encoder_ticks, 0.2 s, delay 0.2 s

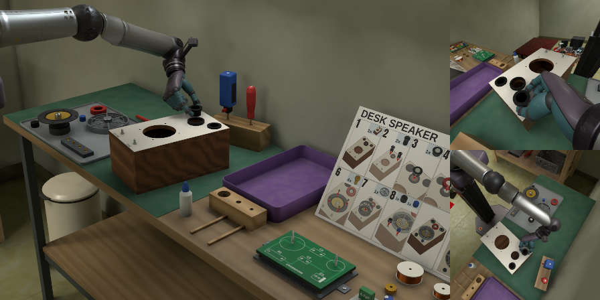R joints 6 94 30 22 105 -102 8, 668 -183 144, 21 -65 -73, -95 -31 0, 17, tips 15 24 124, 15 66 126, 7 45 63, -10 43 56, -22 42 51. Torso joints 886. Base. Camera -424 -1495 821, 62 66 -43, 73 -68 1
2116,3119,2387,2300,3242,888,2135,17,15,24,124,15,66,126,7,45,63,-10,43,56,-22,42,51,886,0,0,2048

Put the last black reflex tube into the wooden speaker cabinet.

2116,3120,2387,2299,3243,889,2134,40,15,7,124,15,85,125,7,44,69,-10,41,60,-22,41,54,885,0,0,2048
